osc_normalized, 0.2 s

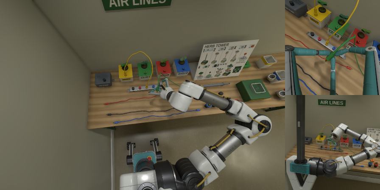R 619 -147 162, 64 20 -74, 15 -98 -14, 12, tips 0 -14 167, 10 8 166, -9 7 166. Base. Camera 311 -14 850, 36 -4 -93, -12 -99 0

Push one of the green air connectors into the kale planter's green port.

[0.211, -0.049, -0.006, -0.075, -0.214, 0.221, 1.00, 0.000, 0.000, 0.000, 0.000, 0.000, 0.000, 0.000, 0.000, 0.000, 0.000, 0.000, 0.000]
